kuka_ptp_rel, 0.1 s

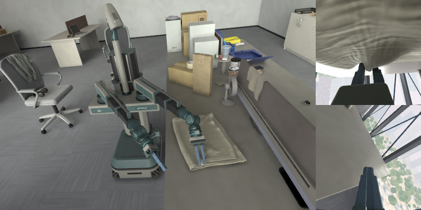R joints -34 158 155 6 -17 129, 830 356 102, 78 55 -30, 58 -45 67, 0. L joints 35 106 107 30 -45 140, 739 550 28, 78 11 -61, -14 99 0, 14. Torso joints 435. Camera 1442 432 848, -84 -10 -53, -5 99 -10

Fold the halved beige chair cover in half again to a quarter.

R: GRIP(0.3)
L: PTP_REL {A1 0.04, A2 0.0, A3 0.0, A4 0.13, A5 -0.01, A6 -0.17}
L: GRIP(6.6)
